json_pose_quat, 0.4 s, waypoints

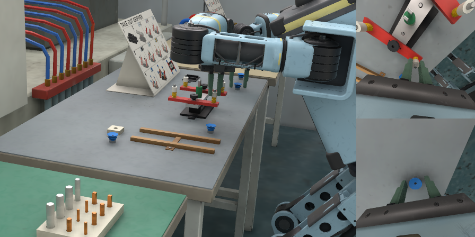R 369 -445 22, 0 1 -100, -94 -35 0, 46. L 384 -29 99, 0 1 -100, -91 -41 -1, 17. Base. Camera 68 1643 581, 24 -92 -32, -96 -27 6
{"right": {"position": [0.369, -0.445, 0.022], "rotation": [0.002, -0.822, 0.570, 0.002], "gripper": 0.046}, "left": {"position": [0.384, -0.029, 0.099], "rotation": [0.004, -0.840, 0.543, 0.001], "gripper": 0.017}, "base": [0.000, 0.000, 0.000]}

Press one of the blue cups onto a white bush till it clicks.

{"right": {"gripper": 0.015}, "left": {"gripper": 0.030}}
